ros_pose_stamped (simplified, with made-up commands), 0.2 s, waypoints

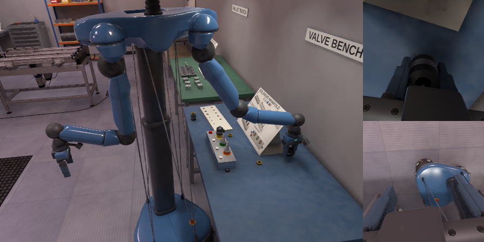R 43 -513 152, 0 0 -100, -99 12 0, 94. L 314 666 56, 0 0 -100, 16 99 0, 42. Base. Camera 1111 -304 959, -80 31 -52, 38 93 -3
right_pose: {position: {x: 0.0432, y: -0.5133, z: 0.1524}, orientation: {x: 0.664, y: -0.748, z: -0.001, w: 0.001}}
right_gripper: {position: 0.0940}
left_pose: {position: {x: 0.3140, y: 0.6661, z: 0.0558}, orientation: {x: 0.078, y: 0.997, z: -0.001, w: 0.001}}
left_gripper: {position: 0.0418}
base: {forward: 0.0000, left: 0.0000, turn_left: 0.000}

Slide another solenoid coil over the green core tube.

right_pose: {position: {x: 0.0433, y: -0.5131, z: 0.1522}, orientation: {x: 0.664, y: -0.748, z: -0.001, w: 0.001}}
left_pose: {position: {x: 0.3153, y: 0.6625, z: 0.0569}, orientation: {x: 0.104, y: 0.995, z: -0.002, w: 0.001}}
left_gripper: {position: 0.0317}
base: {forward: 0.0004, left: -0.0002, turn_left: 0.000}
